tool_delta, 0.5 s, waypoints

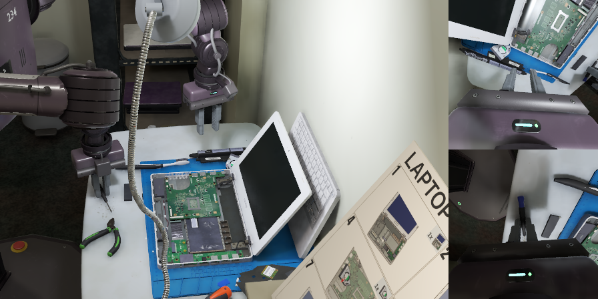R -254 903 1054, 0 100 0, 90 0 44, 10. L -9 782 1158, 0 100 0, -88 0 -47, 30. Base. Camera 916, 2 59 81, 100 -4 0

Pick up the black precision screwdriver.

R499500483500500501498 L504514493493502494500 B500500500
